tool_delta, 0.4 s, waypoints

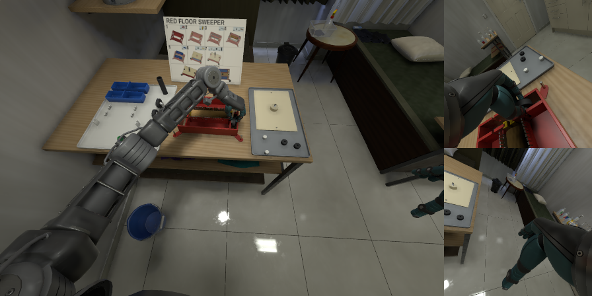R 480 367 79, 0 100 -1, 58 1 81, 96, tips 15 -12 123, 21 106 124, 4 106 125, -13 107 122. L 57 534 448, 1 100 1, -100 1 9, 11, tips 15 -35 124, 24 -60 125, 6 -60 125, -10 -42 56. Base. Head 19 61. Camera 1444, 0 88 48, 100 0 0

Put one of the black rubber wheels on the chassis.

R500500500 L500500500500500500510t500505500i500495500m500495500r500500500 B500500500
